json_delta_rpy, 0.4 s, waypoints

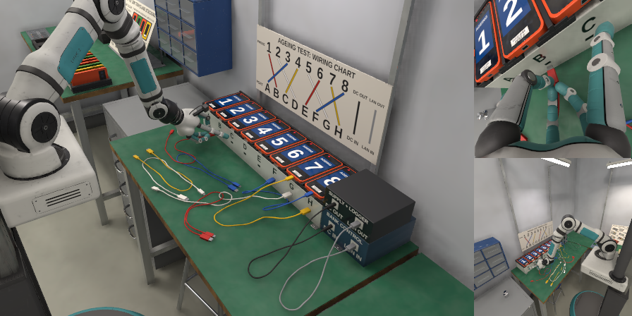R 640 280 49, 74 6 -67, -66 -5 -75, 6, tips 0 -10 143, 95 -31 143, 8 9 144, -7 8 144, -89 -29 145. Base. Camera 38 -933 861, 42 71 -57, 85 -52 -1

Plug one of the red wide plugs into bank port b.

{"arm": {"position": {"x": 6.5, "y": -0.1, "z": 0.1}, "rotation": {"roll": 0.0, "pitch": -1.6, "yaw": 0.9}, "grip": 0.03, "thumb": {"thumb_x": 0.0, "thumb_y": -0.1, "thumb_z": 0.0}, "index": {"index_x": 4.3, "index_y": -1.4, "index_z": -3.2}, "middle": {"middle_x": -1.3, "middle_y": 0.0, "middle_z": -0.9}, "ring": {"ring_x": 1.0, "ring_y": 0.8, "ring_z": -0.1}, "little": {"little_x": -0.9, "little_y": -0.7, "little_z": -0.3}}}
